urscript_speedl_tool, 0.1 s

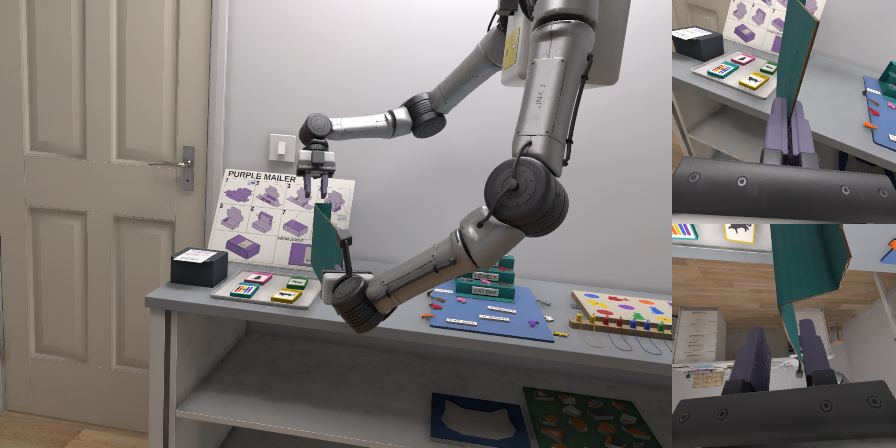R -35 220 1529, 9 86 -50, 99 0 17, 30. L 32 329 1155, -18 0 98, 98 0 18, 1. Base. Camera 1250, 1 19 98, 100 -7 0

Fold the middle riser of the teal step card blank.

speedl(in_tool([0.009, 0.000, 0.017, 0.12, 0.05, 0.07]), a=5) # right
rq_move(174) # right
speedl(in_tool([0.000, 0.000, 0.000, 0.00, 0.00, 0.00]), a=5) # left
rq_move(255) # left
set_base([0.000, 0.000, 0.00])
